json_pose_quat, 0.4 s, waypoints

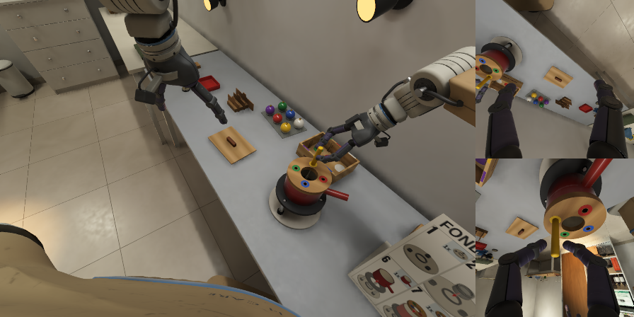R 520 -68 1042, -9 56 -82, -99 -14 1, 26, tips 0 -21 146, 0 21 146. L 390 242 1192, 25 0 -97, -3 100 0, 126, tips 0 74 146, 0 -74 147. Base. Camera 90 27 1465, 60 21 -77, 33 -94 0
{"right": {"position": [0.520, -0.068, 1.042], "rotation": [0.191, -0.720, 0.627, 0.228], "gripper": 0.026, "thumb": [0.000, -0.021, 0.146], "index": [0.000, 0.021, 0.146]}, "left": {"position": [0.390, 0.242, 1.192], "rotation": [0.124, -0.013, 0.992, 0.001], "gripper": 0.126, "thumb": [0.000, 0.074, 0.146], "index": [0.000, -0.074, 0.147]}, "base": [0.000, 0.000, 0.000]}

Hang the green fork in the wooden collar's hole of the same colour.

{"right": {"position": [0.519, -0.073, 1.091], "rotation": [0.188, -0.712, 0.639, 0.224], "gripper": 0.025, "index": [0.000, 0.022, 0.146]}, "left": {"thumb": [0.000, 0.075, 0.146]}}
